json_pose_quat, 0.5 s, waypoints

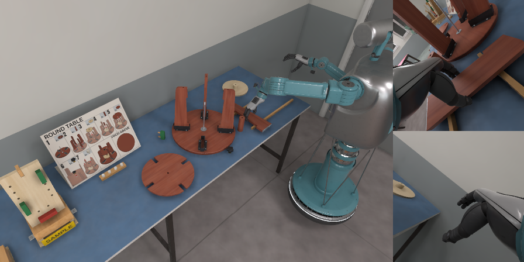R 618 -201 137, 63 23 -74, 73 17 67, 84, tips 15 -3 124, 21 96 126, 4 96 125. L 518 318 30, 0 0 -100, 2 -100 0, 61, tips 15 -9 125, 21 -84 126, 4 -85 125. Base. Camera -247 1498 1216, 52 -49 -70, -68 -74 2
{"right": {"position": [0.618, -0.201, 0.137], "rotation": [0.193, 0.568, 0.741, 0.301], "gripper": 0.084, "thumb": [0.015, -0.003, 0.124], "index": [0.021, 0.096, 0.126], "middle": [0.004, 0.096, 0.125]}, "left": {"position": [0.518, 0.318, 0.030], "rotation": [0.000, 1.000, 0.008, -0.001], "gripper": 0.061, "thumb": [0.015, -0.009, 0.125], "index": [0.021, -0.084, 0.126], "middle": [0.004, -0.085, 0.125]}, "base": [0.000, 0.000, 0.000]}

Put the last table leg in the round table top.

{"right": {"position": [0.619, -0.201, 0.137], "rotation": [0.195, 0.567, 0.741, 0.301], "gripper": 0.085, "index": [0.021, 0.097, 0.126]}, "left": {"position": [0.525, 0.311, 0.080], "rotation": [0.044, 0.998, -0.038, 0.039], "gripper": 0.046, "thumb": [0.017, -0.041, 0.119], "index": [0.021, -0.063, 0.123], "middle": [0.004, -0.072, 0.123]}, "base": [0.000, 0.000, 0.001]}
